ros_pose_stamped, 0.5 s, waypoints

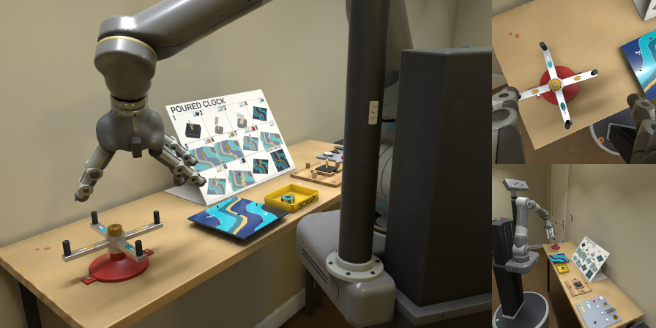R 200 489 1042, 42 5 -91, 13 -99 0, 152, tips 0 -93 176, 30 125 156, 0 90 178, -30 125 157. Base. Camera -596 473 1315, 92 -24 -30, -26 -97 -2
pose: {position: {x: 0.2002, y: 0.4895, z: 1.0417}, orientation: {x: -0.974, y: -0.063, z: -0.217, w: 0.014}}
gripper: {position: 0.1523}
thumb: {thumb_x: 0.0000, thumb_y: -0.0929, thumb_z: 0.1762}
index: {index_x: 0.0303, index_y: 0.1250, index_z: 0.1565}
middle: {middle_x: 0.0000, middle_y: 0.0903, middle_z: 0.1777}
ring: {ring_x: -0.0303, ring_y: 0.1246, ring_z: 0.1571}
base: {forward: 0.0000, left: 0.0000, turn_left: 0.000}

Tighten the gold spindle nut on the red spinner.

finished: true
